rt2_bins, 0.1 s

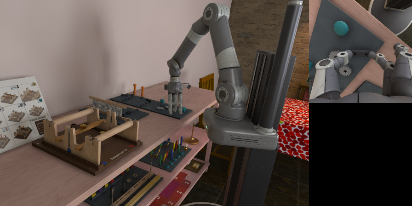R 302 -362 49, -9 -1 -100, -7 100 0, 46, tips 0 -36 175, 30 101 174, 0 34 177, -30 100 174. Base. Camera 374 1137 543, 4 -95 -30, -99 -6 9

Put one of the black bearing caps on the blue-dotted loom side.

0 133 140 139 126 128 119 202 128 128 128 128 128 128 128 128 128 128 127 128 128 128 128
